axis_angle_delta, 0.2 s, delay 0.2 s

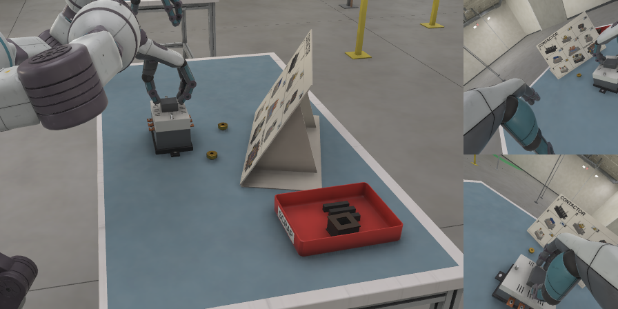R 594 287 130, 1 1 -100, 93 37 2, 43, tips 22 26 153, 33 89 155, 9 89 155. L 465 627 240, 0 0 -100, -100 0 0, 119, tips 21 14 152, 30 -130 154, 6 -130 154. Base. Camera 949 -972 676, -13 86 -49, 99 15 0

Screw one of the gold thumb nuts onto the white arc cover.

right position: 2.4 1.5 3.0; gripper: 5.5; thumb: 0.0 -0.6 0.0; index: 0.0 0.6 0.0; middle: 0.0 0.6 0.0
left position: 0.0 0.0 0.0
base: 0.0 0.0 0.0
